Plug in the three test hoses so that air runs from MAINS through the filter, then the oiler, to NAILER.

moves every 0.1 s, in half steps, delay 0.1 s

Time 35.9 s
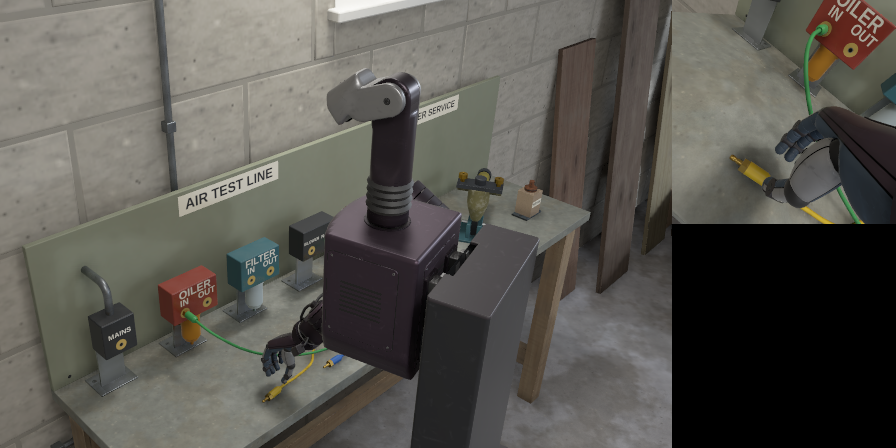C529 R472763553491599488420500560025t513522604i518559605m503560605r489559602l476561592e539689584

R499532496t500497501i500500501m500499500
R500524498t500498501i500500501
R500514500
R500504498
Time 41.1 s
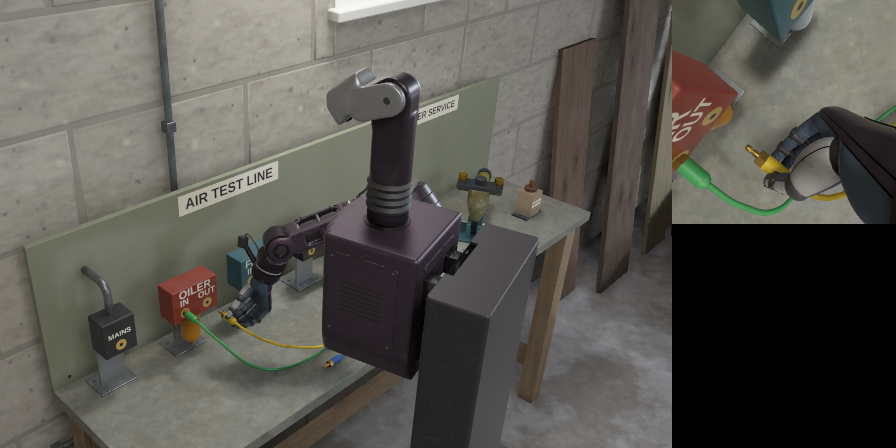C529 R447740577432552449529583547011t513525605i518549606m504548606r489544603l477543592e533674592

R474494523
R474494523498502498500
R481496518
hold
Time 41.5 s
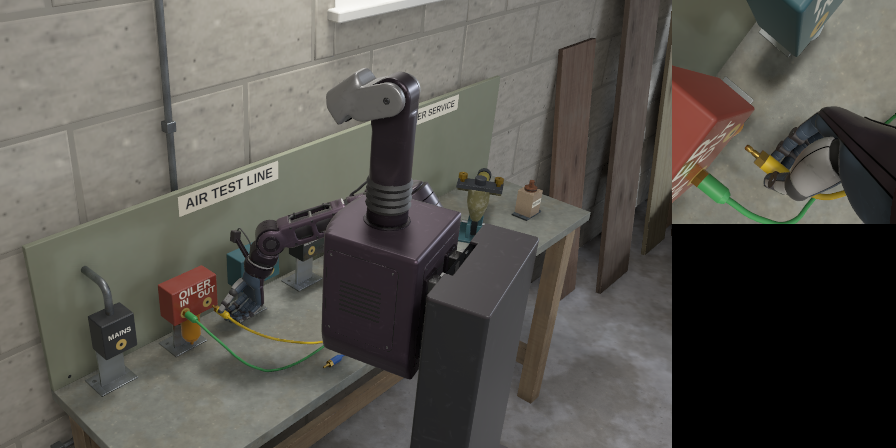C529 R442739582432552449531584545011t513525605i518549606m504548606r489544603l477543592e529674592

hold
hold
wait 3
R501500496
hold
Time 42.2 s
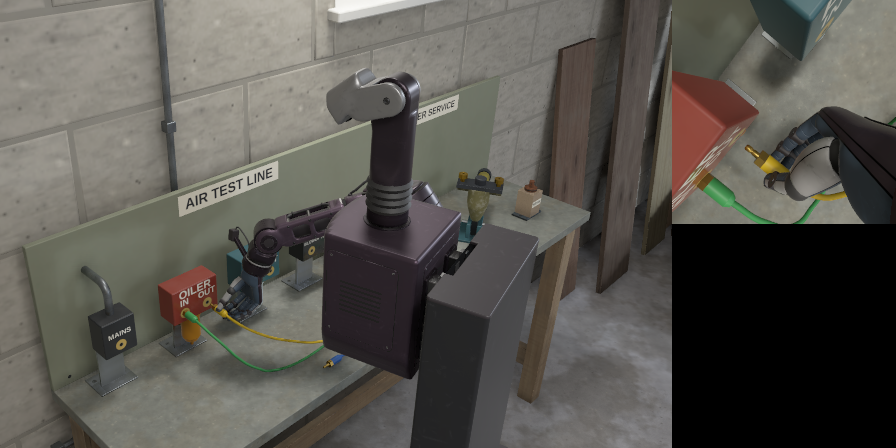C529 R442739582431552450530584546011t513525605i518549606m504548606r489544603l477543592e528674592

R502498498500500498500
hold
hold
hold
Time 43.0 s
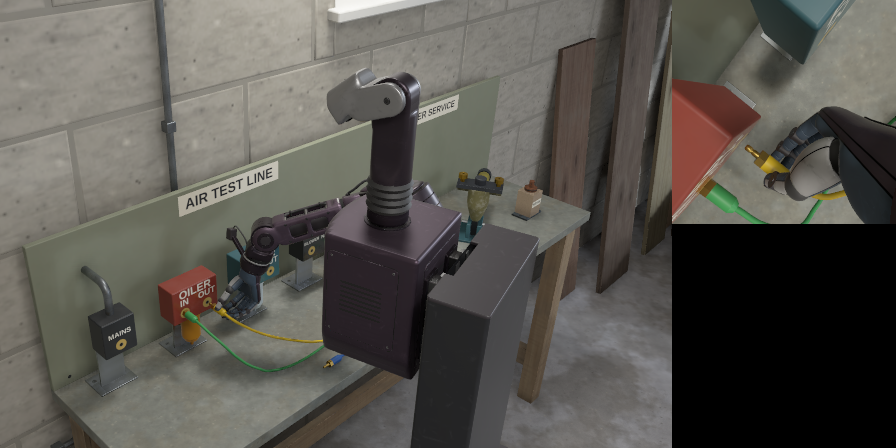C529 R440739584432553450533584544011t513525605i518549606m504548606r489544603l477543592e526674592

R489498508
hold
Rt502519494i499489496r501497499l500499500
Rt502521493m500493497
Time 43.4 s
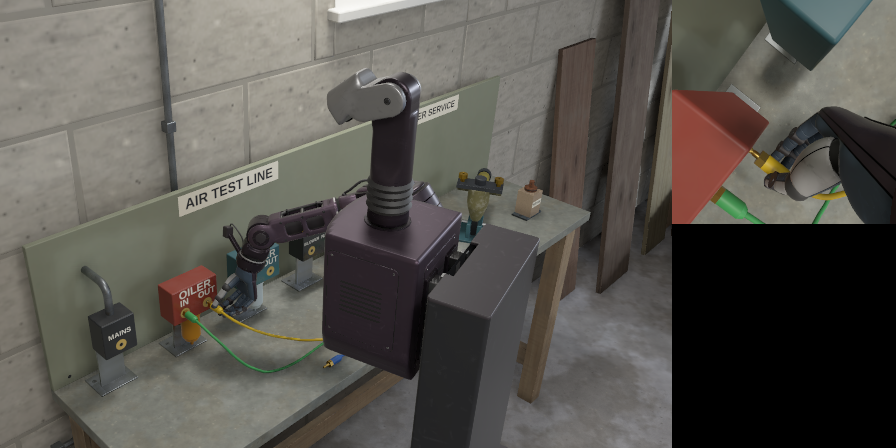C529 R439739586432553450533584544011t513525605i518549606m504548606r489544603l477542592e525675591

Rt502523492i499488495
R496498501t504535483i498481491m500489494
R491498506t508547468i498472484m501484491
R487496508t509550462i496470482m501483490
R483494509r502491495
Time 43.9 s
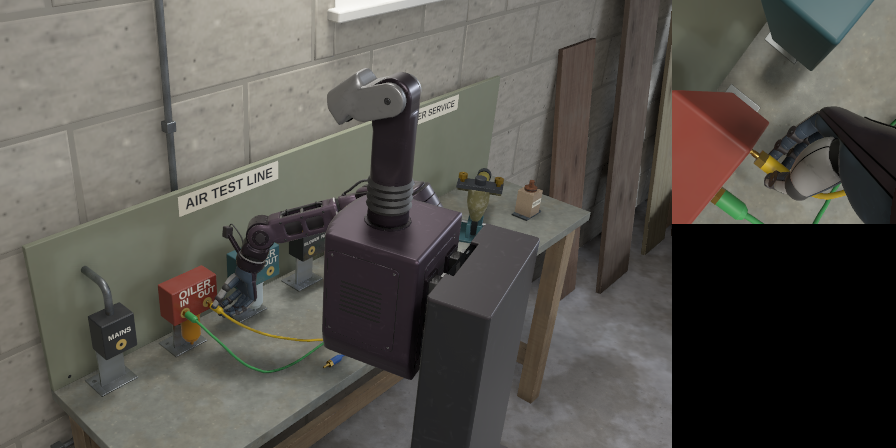C529 R438739586432553449533584544009t512526605i519548606m501548606r489544603l477542592e524675591

R484494511t510550462i497469482m503482491
R484496511i497468481m502482490l500499500
R480494514
R477494517
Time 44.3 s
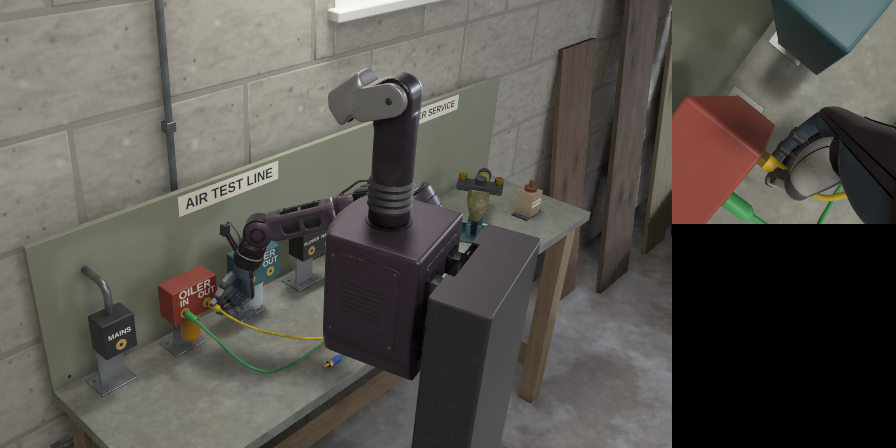C529 R437738587433554449534583544009t513527604i518549606m504548606r490543603l477541592e522675591

R473494519
R469494522
hold
R476492515
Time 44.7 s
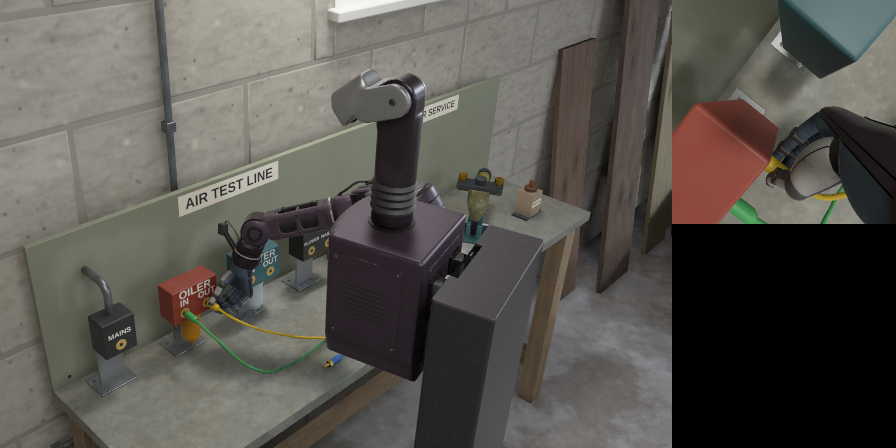C529 R436739588433554449534583544009t511527604i518549606m504548606r490544603l477541592e520675590

hold
hold
R483494509
R492496503
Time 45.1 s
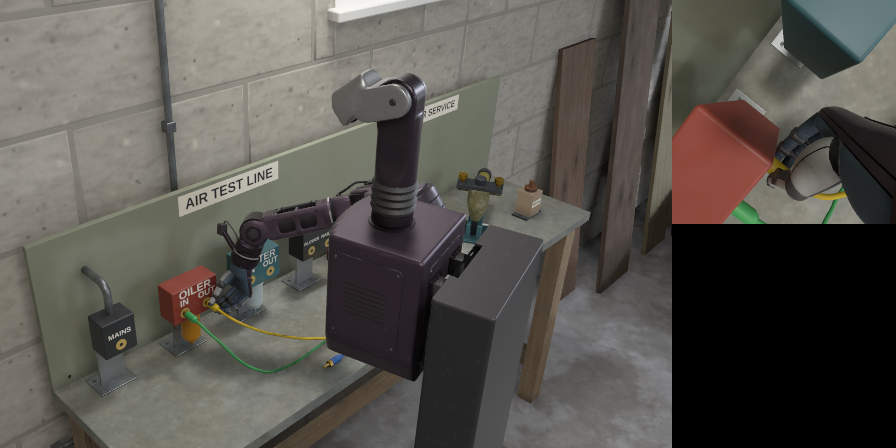C529 R436739588433554449534583544009t511527604i518549606m504548606r490544603l477541592e520675590

R500498498
R505500495t509549465i498470483m501482491r501492496
Rt507542475i498476488m500487493r500498498l499504500
R503500495t502518493i499493496m500499497r500506499l499509501
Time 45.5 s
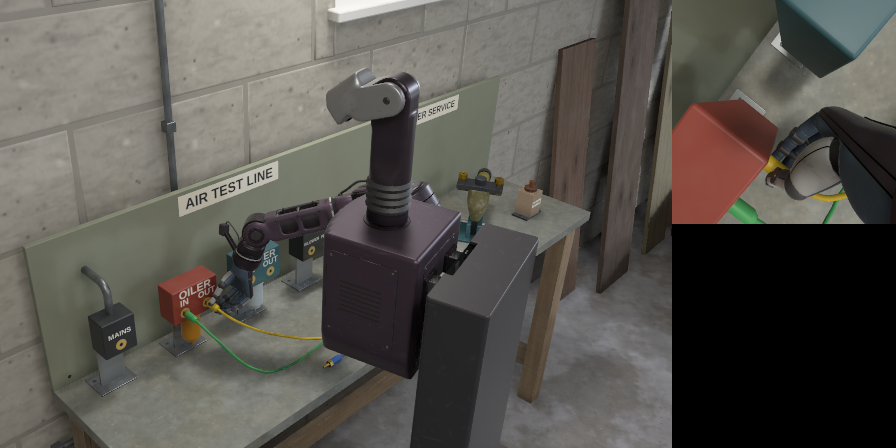C529 R436739588432553450533584544009t512527604i518549606m502548606r490544603l477542592e523675591

Rt501497500i500506499m500507499r499511500l499515501
Rt500494500i500507499m501508499r500510500l501514500
Rt500493500i500507499m501507499r500509500
Ri500504500m501504500r500504500
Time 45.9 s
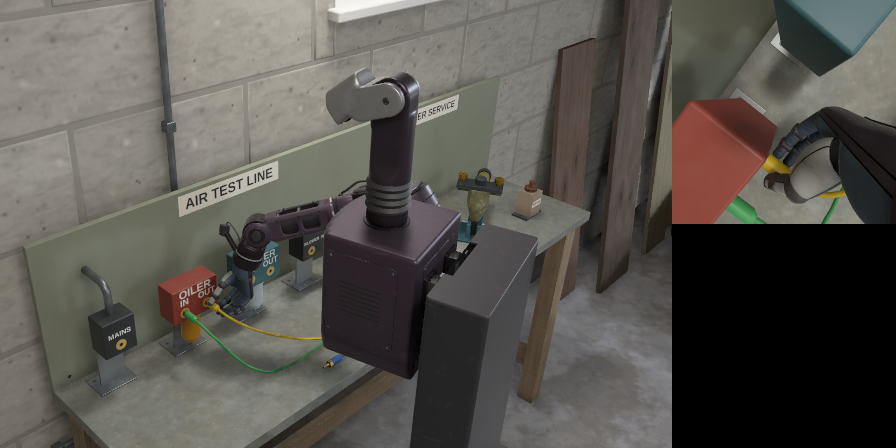C529 R437739587432553450533584544021t513523604i518556605m503556605r489555602l477557592e523675591

Rt500498500i500501500m501501500
R502496498t500497500i500503500m500503500r500504500l500505499
R514488501i500503500m500503500
R531478500502500502500
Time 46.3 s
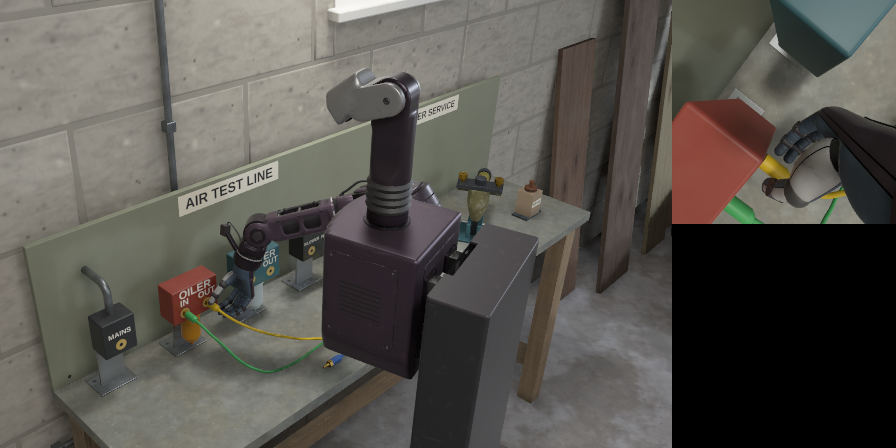C529 R438738588432553450533584544028t513519604i518560605m503560605r489560602l477562592e524675591

R545470478503506504500l500501500
R549466448505512505500
R545468433505514507500
R535472437505512507500
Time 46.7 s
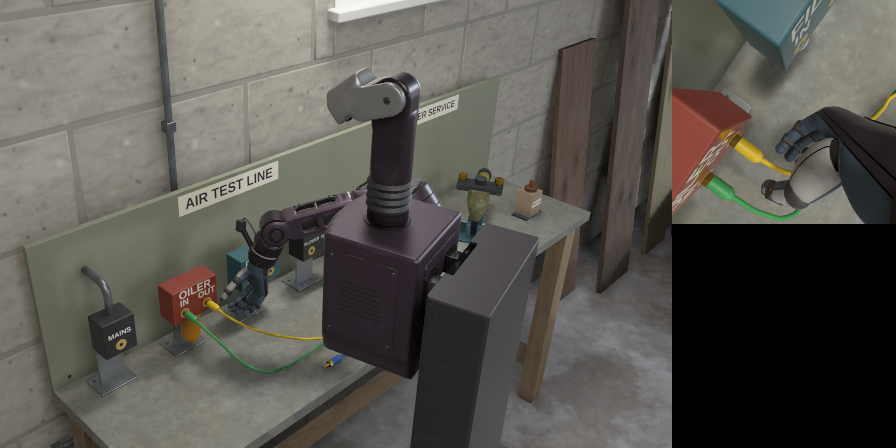C529 R447732580427552457533583544029t513518604i518561605m503561605r489561602l477563592e535671594

R519484460
R507494484
hold
hold
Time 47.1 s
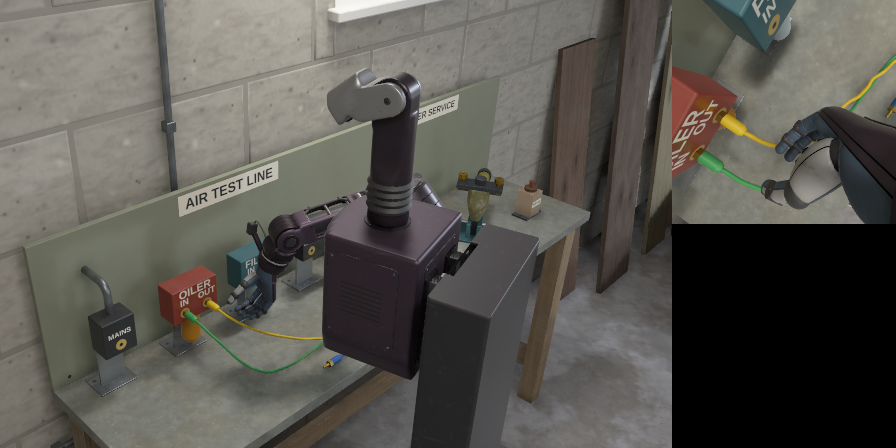C529 R450730575425552459533583544029t513518604i518561605m503561605r489561602l477563592e538670594

hold
R516506501505486495500
R534512506514472489500e511480506
R549516511522460486500
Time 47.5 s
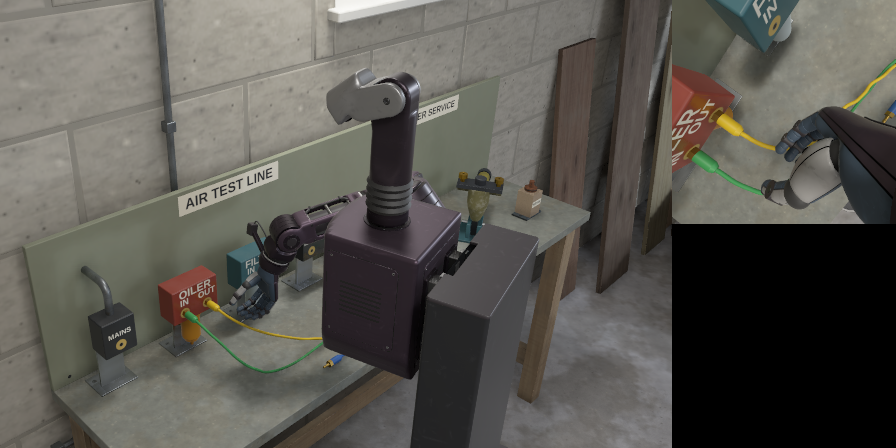C529 R453731576431556455531580551029t513518604i518561605m503561605r489561602l477563592e539669594

R557518512525452483500
R563520511527448483500
R565520510528448485500
R565520510530448488500
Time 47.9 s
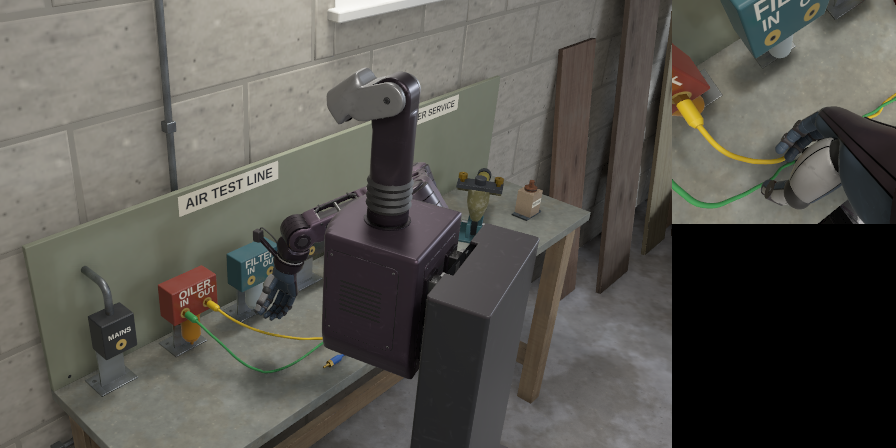C529 R467736578456572447517565574029t513518604i518561605m503561605r489561602l477563592e544665595

R565520508533448490500
R565520508533448492500
R567522508533448494500
R567522508534448498500
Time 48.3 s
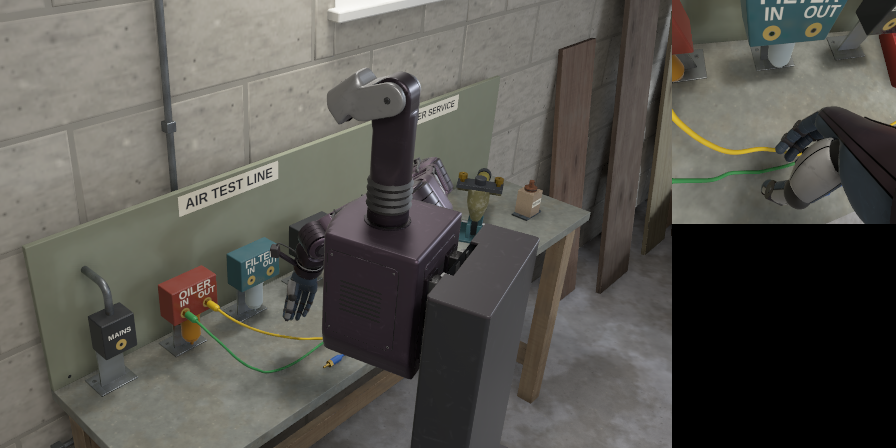C529 R481741581480586454490545589029t513518604i518561605m503561605r489561602l477563592e552662594

R567522508533450502500
R569524508533450504500
R569524508534450506500
R570524507534450510500
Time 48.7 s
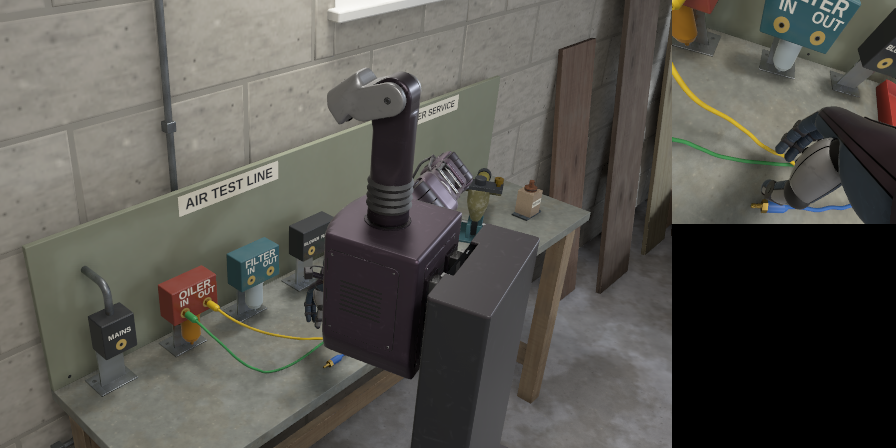C529 R496746583491595471456523587029t513518604i518561605m503561605r489561602l477563592e561658592

R569522508531452513500
R560520507527458511500
R550516505522464510500
R529510501512478508500
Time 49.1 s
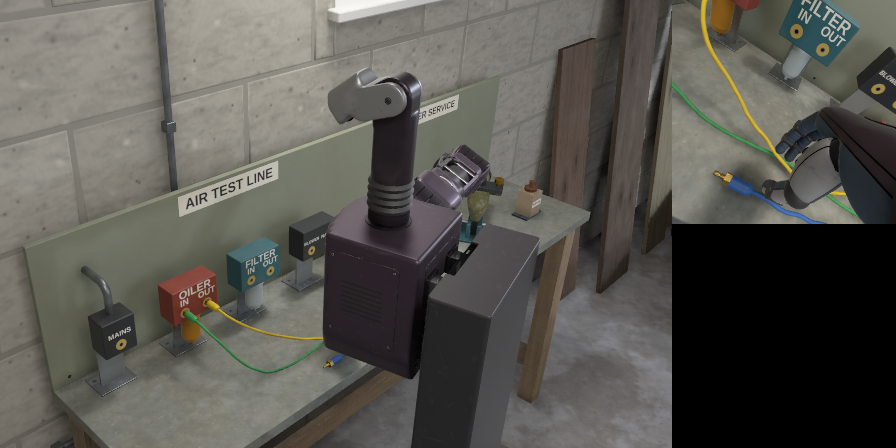C529 R509751586490599487431502572029t513518604i518561605m503561605r489561602l477563592e567654590

R508502499505492503500
R498500500
hold
hold
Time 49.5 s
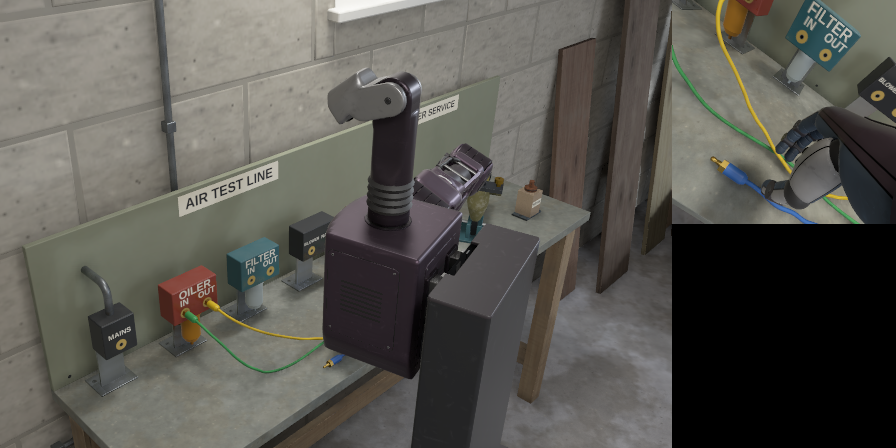C529 R510751586489599489428500569029t513518604i518561605m503561605r489561602l477563592e568653590

hold
hold
R496498499
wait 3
R490522490t500502500i500499500r500498500l500498500
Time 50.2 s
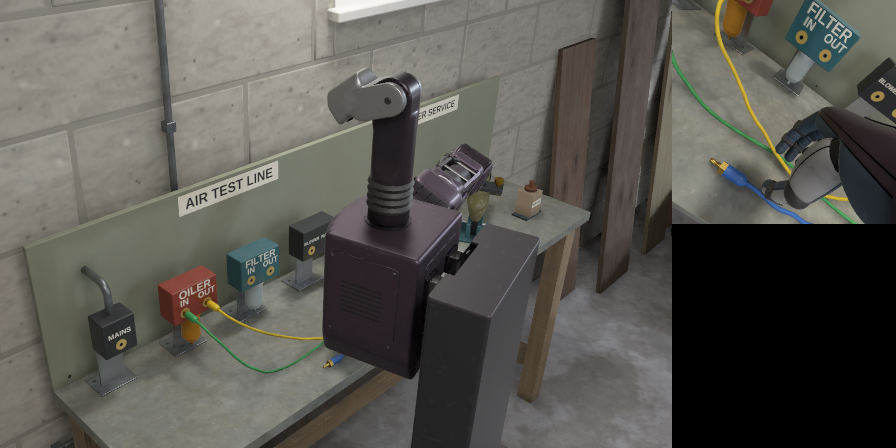C529 R510751586489599489428500569029t513518604i518561605m503561605r489561602l477563592e568653590

R480544479t501508499i500496500m500498500
R475560474t500503500i500499500m500499500r500499500
R480562477t500509498i500496499m500497499
R487556484t499497500i500501500m500499500e469548498
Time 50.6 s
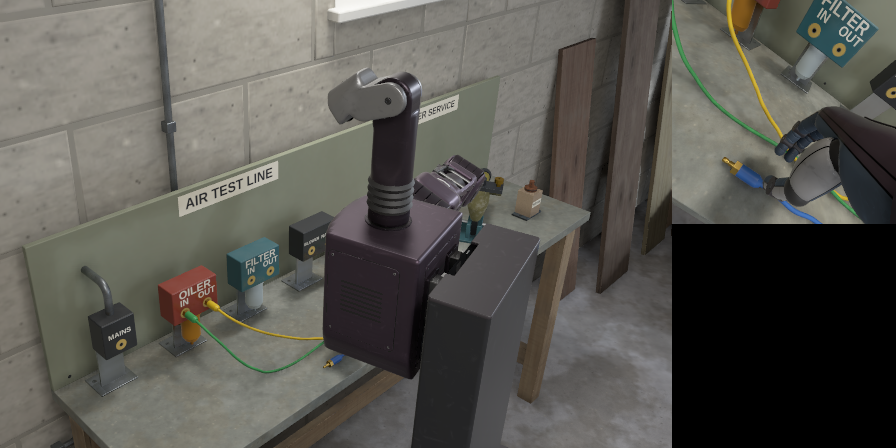C529 R506760582489599489428500569023t513523604i518558605m503559605r490559602l477561592e562665590

R492544491t500496501
R495532497
R499524496t500497501
R500512498
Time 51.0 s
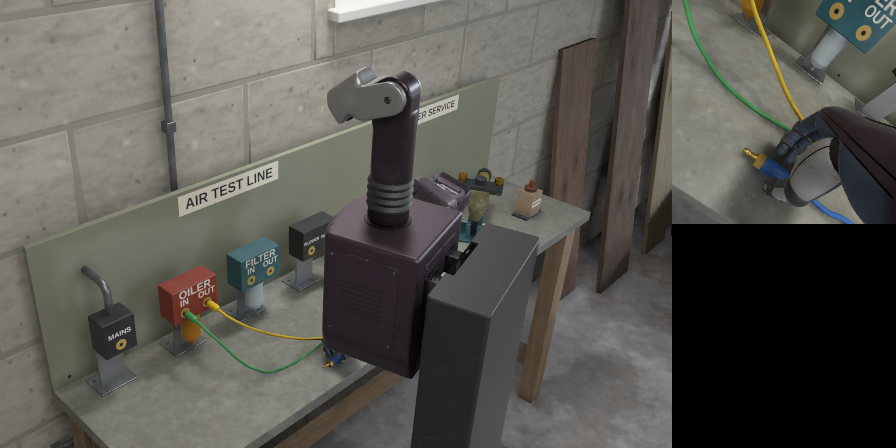C529 R505769581489599489428500569026t513520605i518559605m503559605r489559602l477561592e559671589

hold
Rm500501501
Rt500506500i500496500m500497501r500495500l500495500
hold
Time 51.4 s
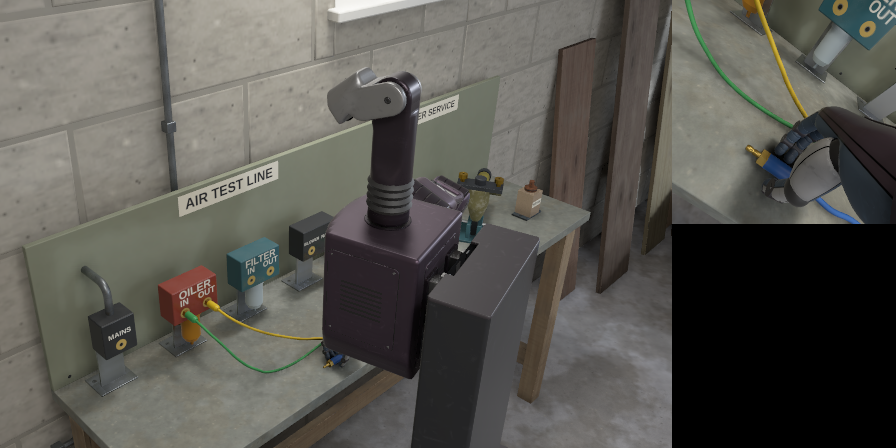C529 R505770581489599489428500569025t513521605i518558605m504558604r489558602l477560592e558671589

Rt500506500i500496500m500496501r500495500l500495500
Rt500505499i500496500m500496500r500495500l500495500
Rt500505500i500496500m500495500r500495500l500495500
Rt500505500i500496500m500496500r500495500l500495500
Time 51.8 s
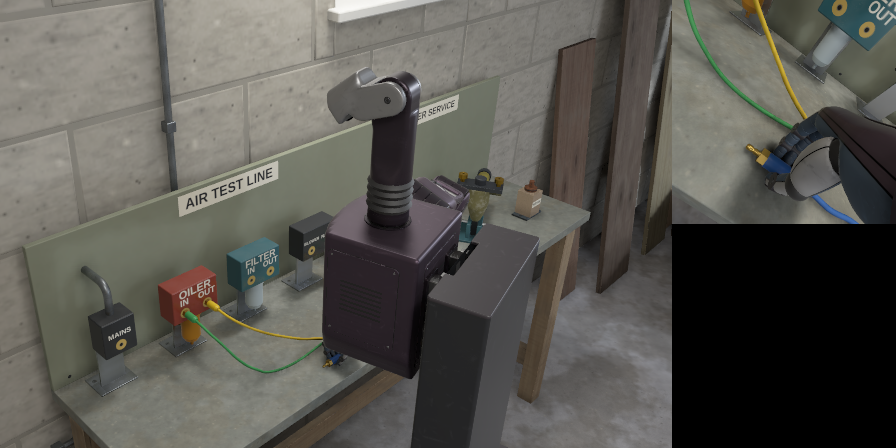C529 R505770581489599489428499569014t513527605i518553605m504554605r489552602l477553592e558671589

Rt500499500i500501500m500496500r500495500l500495500
Rt500504498i500498499m499500500r500498500l500498500
Rt501513496i500493498m500497499r500498500l500498500
Rt502520493i499489497m500496498
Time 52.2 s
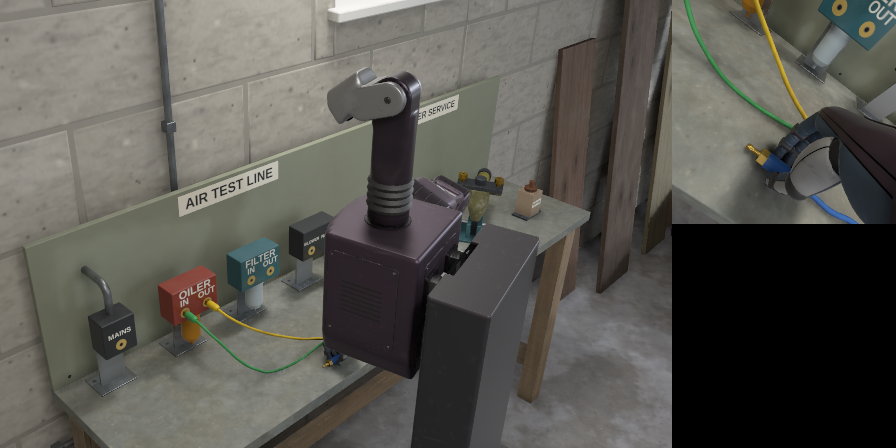C529 R505770581489599489428499569012t513528604i518553605m503553605r489548602l476549592e558671589

Rt502519493m500495499
hold
hold
hold
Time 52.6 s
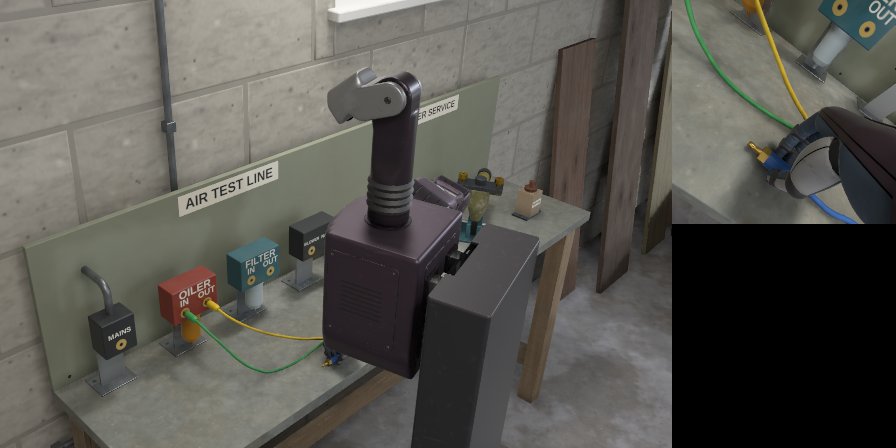C529 R505770581489599489428499569011t513530604i517553606m503553605r489548602l476548592e558671589

hold
hold
R502480498
R499454496498502498500
R489422494496504499500
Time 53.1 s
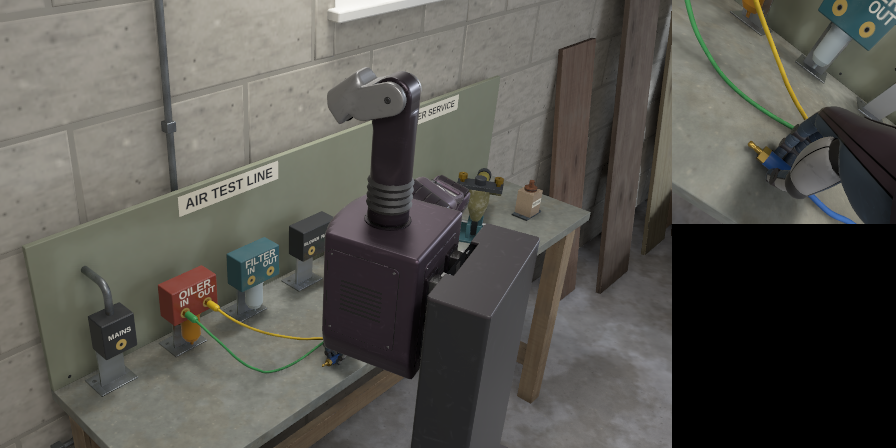C529 R505767581489599489428500570011t514530604i517553606m503553605r489548603l476548592e560668590

R478402490495508497500
R465392486493514495500
R452394480489518494500
R438402473484524491500
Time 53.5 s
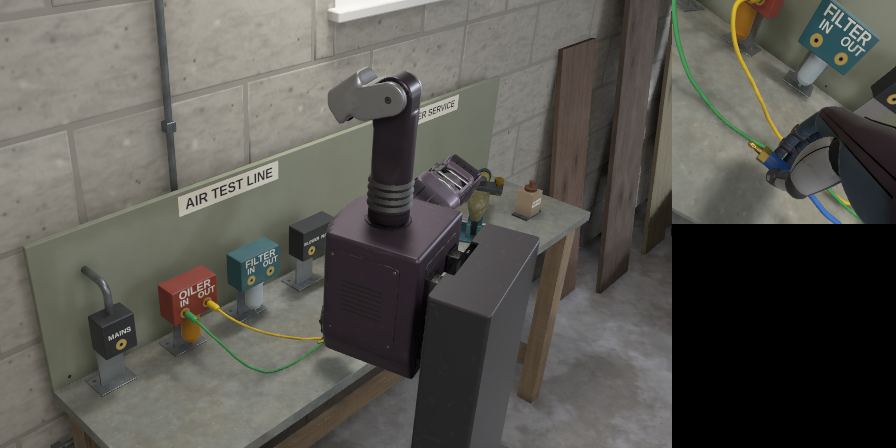C529 R498744578491598485435506576011t514530604i517553606m503553605r489548603l476548592e564657591

R424416465480530489500
R409444458475534488500
R396468452473538489500e395552517
R389488449472542491500e378554510
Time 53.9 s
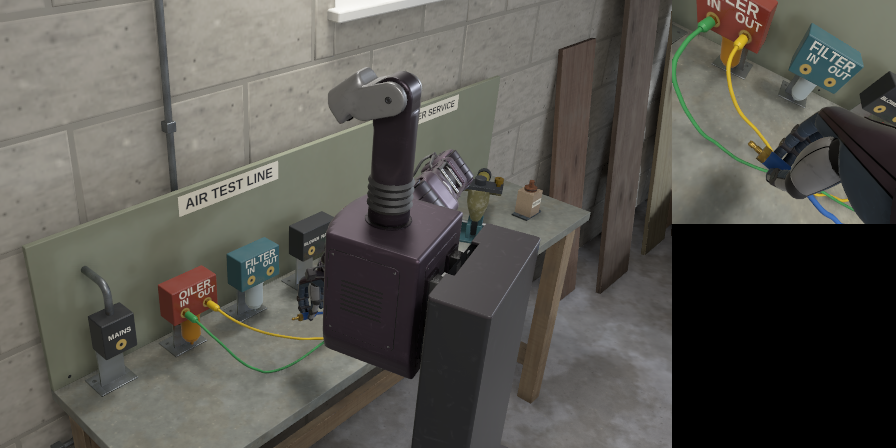C529 R484732571493596473452521585011t514530604i517553606m503553605r489548603l476548592e550663594

R389496449472542493500e372538503
R393500449471542495500e371514497
R393502449471544497500e371492493
R391502451469544500500e377480486
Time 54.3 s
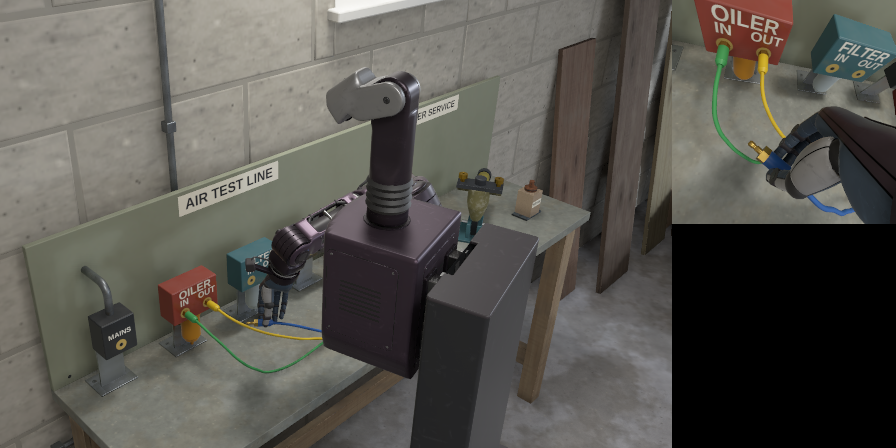C529 R458731559485588454484544589011t514530604i517553606m503553605r489548603l476548592e523667594

R391500451470544502500e394490477
R393500451472544503500e411510468
R395502448472544505500e424526461
R397502448471544509500e433530457
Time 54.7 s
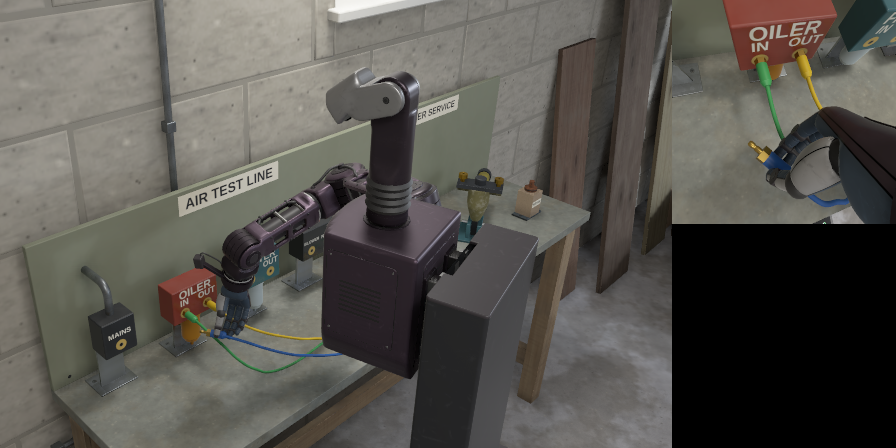C529 R437731550470578445508559580011t514530604i517553606m503553605r489548603l476548592e503668588

R397504448472546511500e438536452
R403512451472546513500e450546448
R416522454474546515500
R443534466477544517500
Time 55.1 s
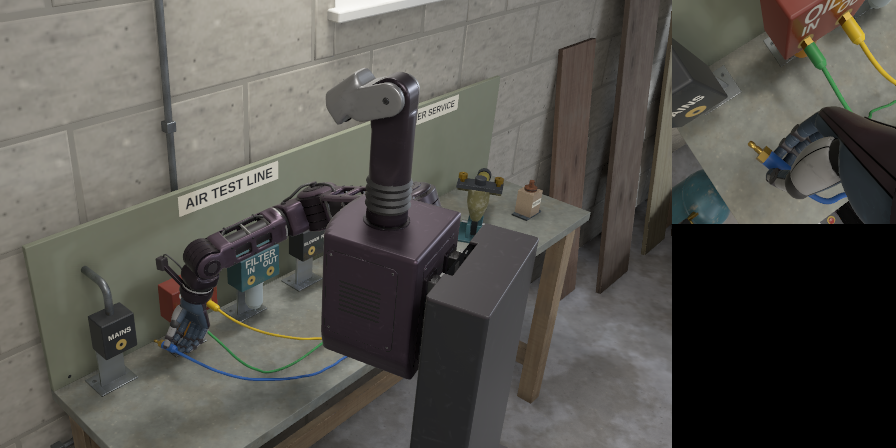C529 R415733540446563444526576560011t514530604i517553606m503553605r489548603l476548592e491676577

R468540480481536516500e508562464
R488530492490522510500e514548477
hold
hold
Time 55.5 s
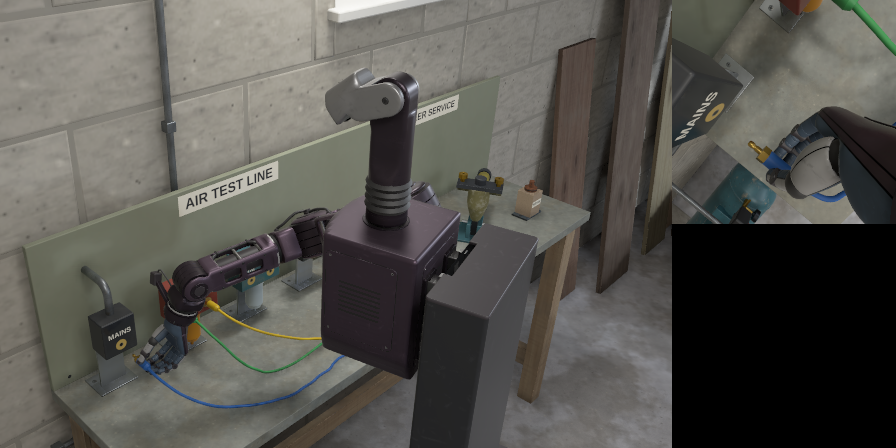C529 R408739537430552451531584545011t514530604i517553606m503553605r489548603l476548592e492685572

hold
R502500498500500500500
R495498505
R481496518500498498500
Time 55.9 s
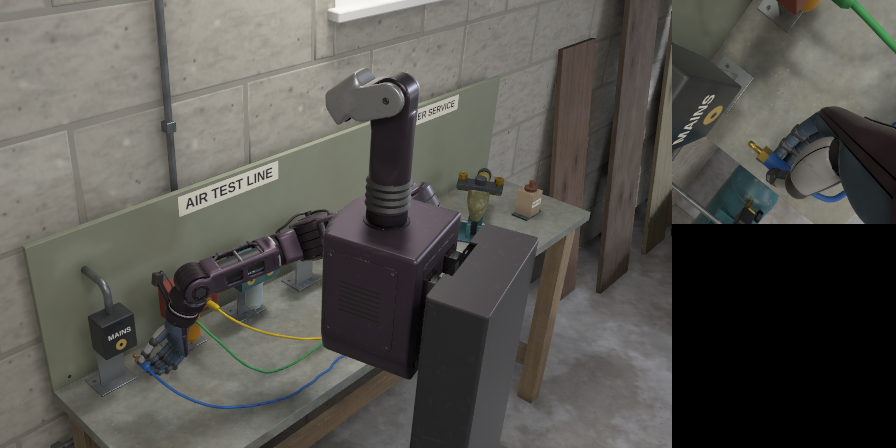C529 R408739537430552451531584545011t514530604i517553606m503553605r489548603l476548592e492685572

R472494524499498496500
R474496523499498496500
R483496517500498498500
hold
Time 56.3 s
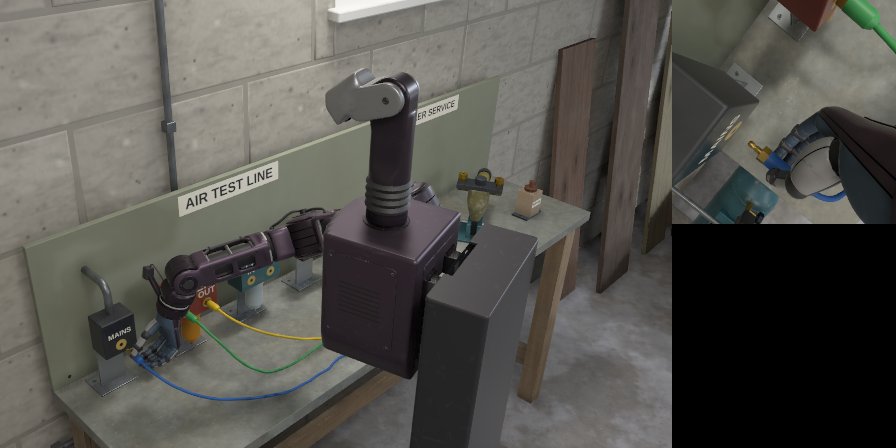C529 R403738542432553449532584545011t514530604i517553606m503553605r489548603l476548592e489683571

hold
hold
hold
R500500498
R496500501
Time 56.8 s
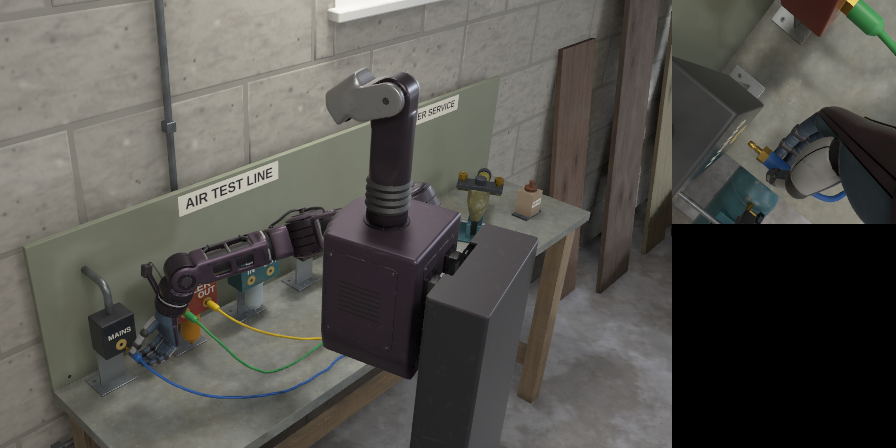C529 R403738543432553449532584545011t514530604i517553606m503553605r489548603l476548592e489682571

R489500506
R484498511
R484498513
R487498508
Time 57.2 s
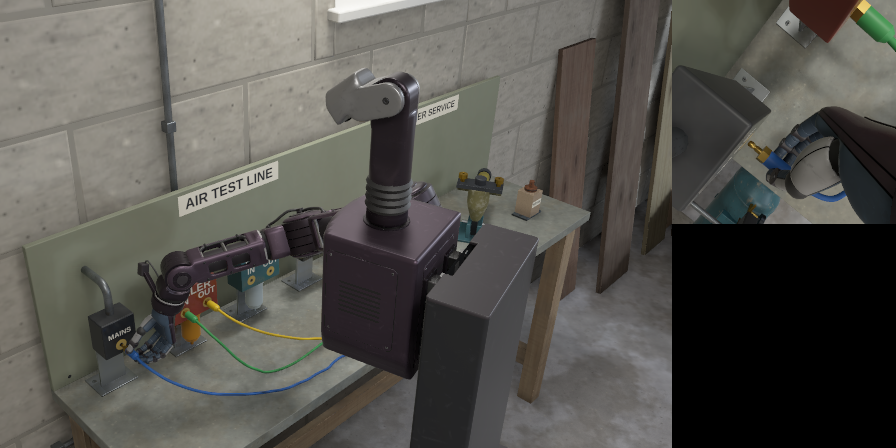C529 R400738545432553449532584545011t514530604i517553606m503553605r489548603l476548592e487682570

hold
R498498500
hold
hold
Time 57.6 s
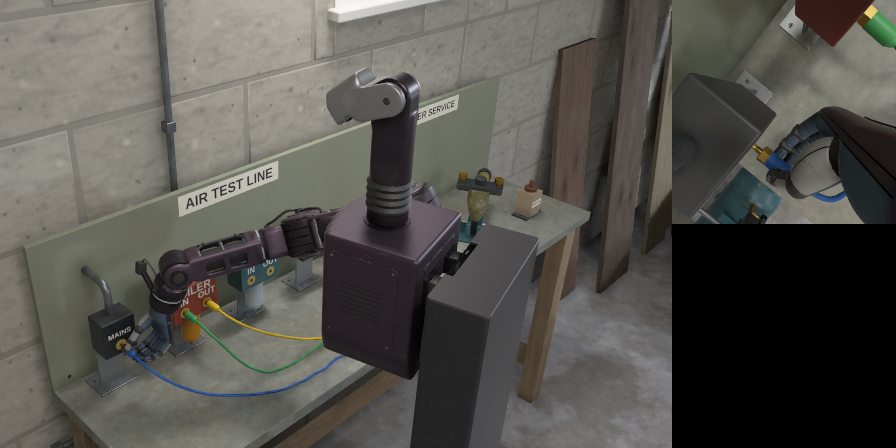C529 R400738546432553449532584545011t513530604i517553606m503553605r489548603l476548592e486682569

R492498503t504529485i500481493m501491496
R489496508t507542471i499473487m501486494
R488496510t508545465i499470484m501485492
R484494511
R484494511t508544465i498469484m500484492r500497499
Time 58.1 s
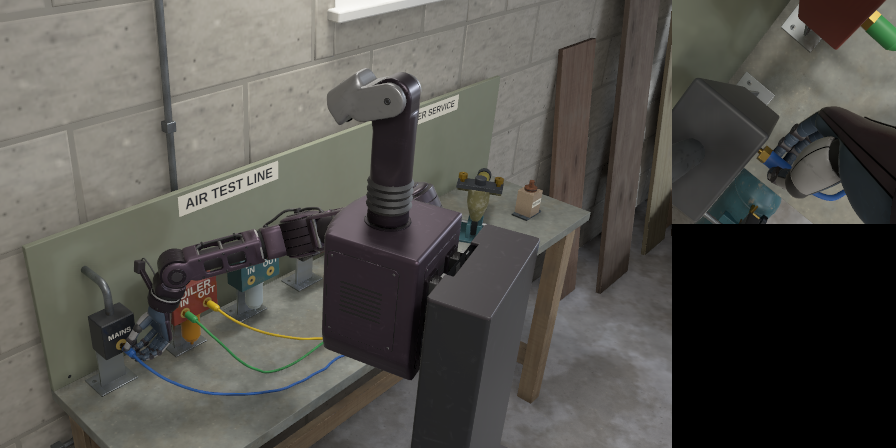C529 R398738547433553449532584545009t512532603i517554606m504553606r489549603l476548592e485681568

R482494513t509544465m500483492l500499500
R479494516i499468483r501491496
R477494518
R475494521
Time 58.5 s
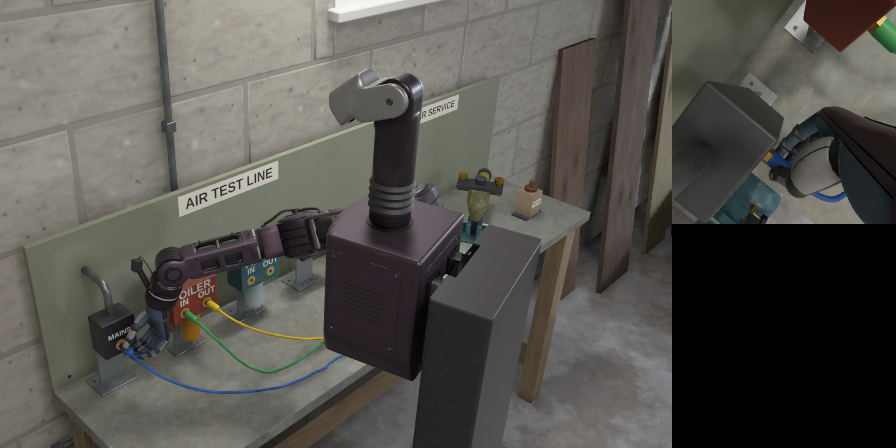C529 R398738547433553448532583545009t512533603i517555606m502554606r488549603l476547592e484681567

R473494521
R477494517
hold
hold
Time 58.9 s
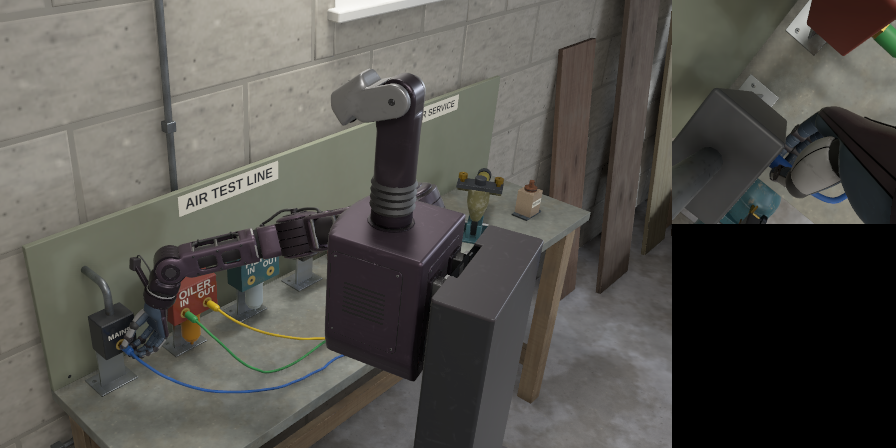C529 R397737548433554448533583545009t511533603i517555606m502554606r488549603l476547592e483681566

hold
hold
R486496511
R493498505
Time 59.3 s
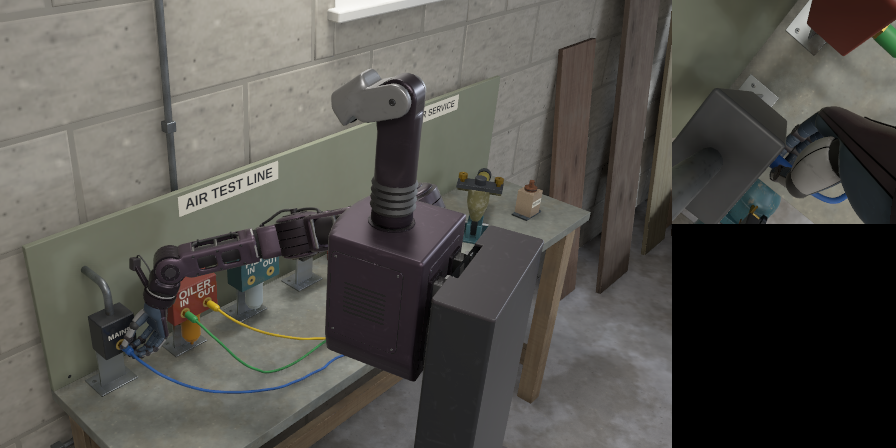C529 R397737548433554449532583545009t511533603i517555606m502554606r488549603l476547592e483681566

R500502500
R506504497t509544466i500468484
R506502497t506535477i500475488m502487494r501496498l500502500
Rt502512495i500490496m501496498r501503499l500508500
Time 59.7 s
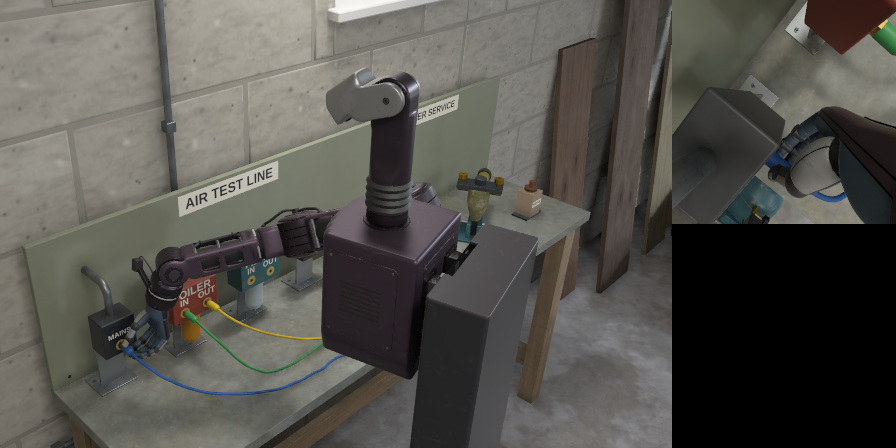C529 R397738548432553449531584545009t513532603i516554606m503553606r489548602l476547592e485682568

R503502495500500498500t500492501i501501499m501503499r501507500l500511500
Rt500490501i501503499m500504499r501509500l501508500
Rt499490501i501503500l501505500
Rr500503500
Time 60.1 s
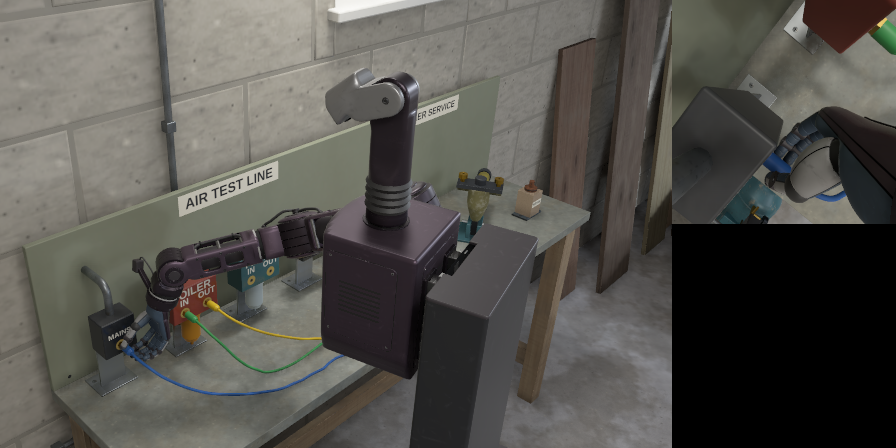C529 R398738548432553449532584545022t513522604i518557605m503557605r490557602l477558592e485682568

Rt500498500
R504496497t500497500i500503500m500504501r500504500l500505500e501492506
R515488503i500503500
R531478502502502502500r500503500
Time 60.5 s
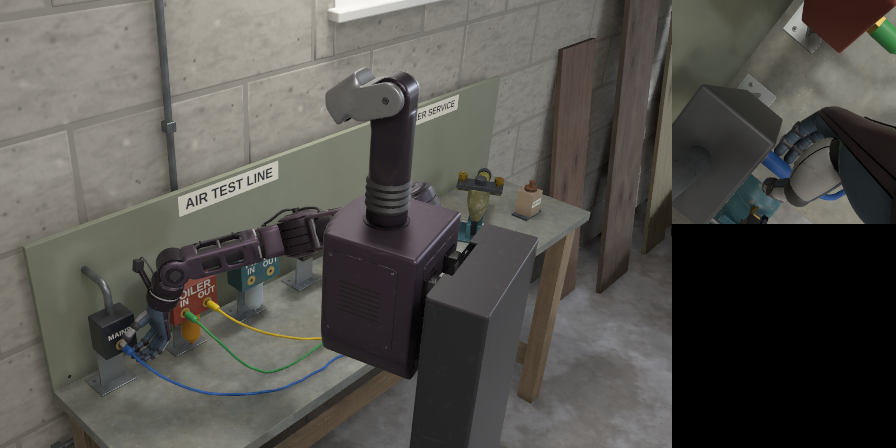C529 R399737548432553449532584545028t512519604i518559605m503560605r490560602l477562592e486681570

R547472479503506504500m500501500l500501500
R552470452503512506500e541516523
R547474434505512507500e539552491
R537478436505512507500e537582461
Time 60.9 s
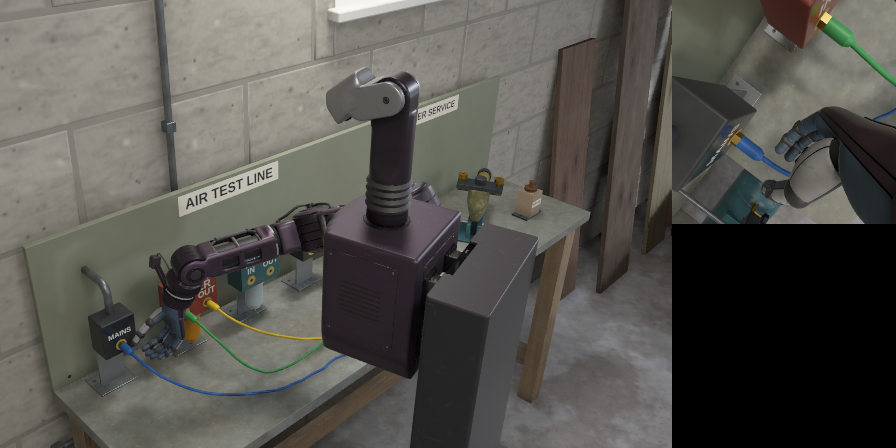C529 R408732541427552455532583545029t512518605i518560605m503561606r490561602l477563592e494685573

R521488461e525566461
R510496486500504502500
hold
hold
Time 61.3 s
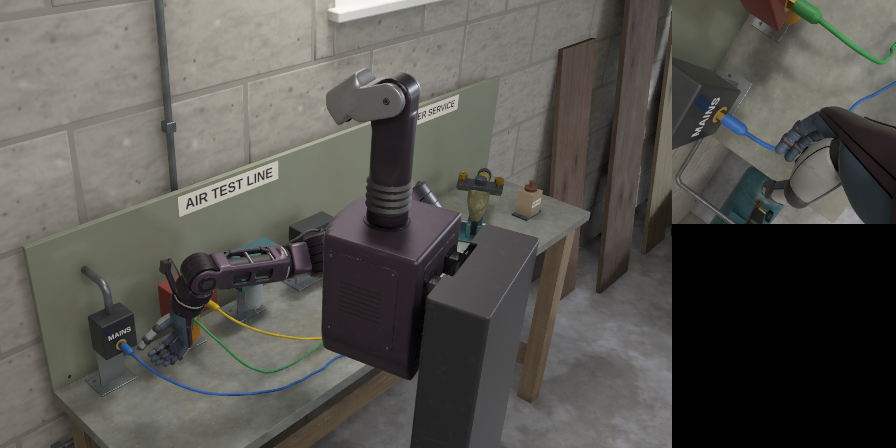C529 R411730536425551458532584545029t512518605i518560605m503561606r490561602l477563592e498693569

R500500498
hold
hold
R501500496
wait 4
B499499501
R500498498502502500500 B499498502
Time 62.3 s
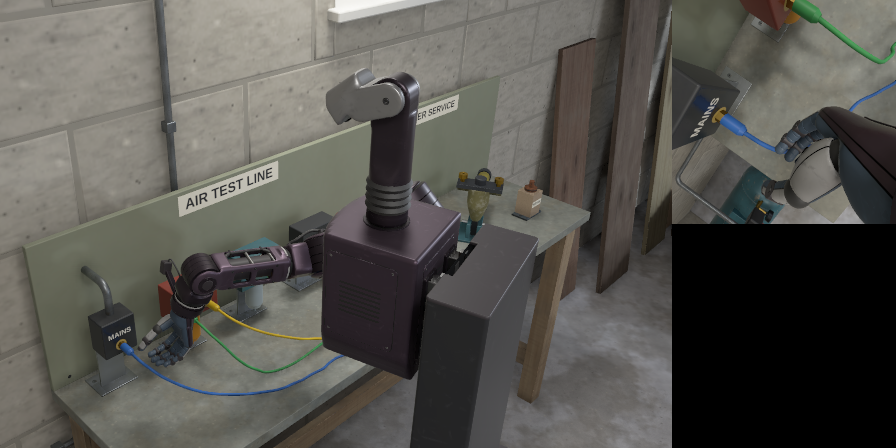C529 R411730536425551458532584545029t512518605i518560605m503561606r490561602l477563592e498693569

R498498500 B499497503
R496498501500502500500 B498497504
R496500501 B498496505
R496500501500502500500 B497495506
